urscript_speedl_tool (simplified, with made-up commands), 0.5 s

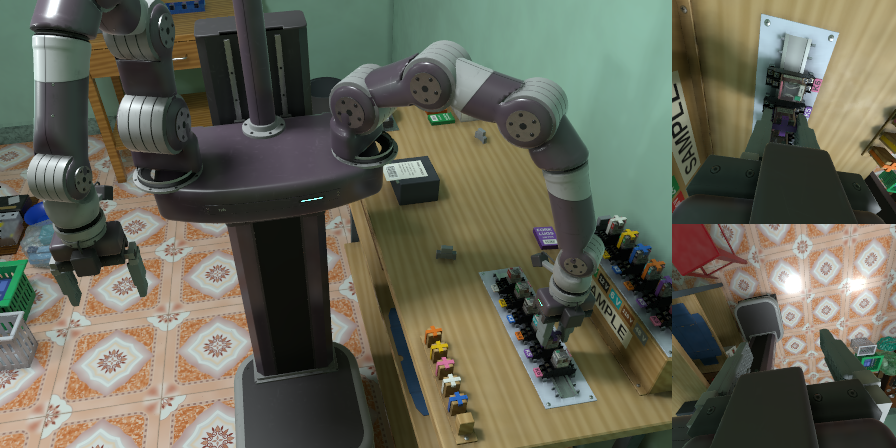R -386 661 625, 0 100 0, -99 0 -16, 94. L 399 916 717, 0 100 1, -99 0 -17, 33. Base. Camera 985, -2 65 76, 100 3 0

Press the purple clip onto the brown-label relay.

right: speedl(in_tool([-0.002, 0.003, 0.000, 0.00, 0.00, 0.00]), a=5)
right: rq_move(0)
left: speedl(in_tool([-0.002, 0.003, 0.023, 0.00, 0.00, 0.00]), a=5)
left: rq_move(194)
set_base([0.000, 0.000, 0.000])
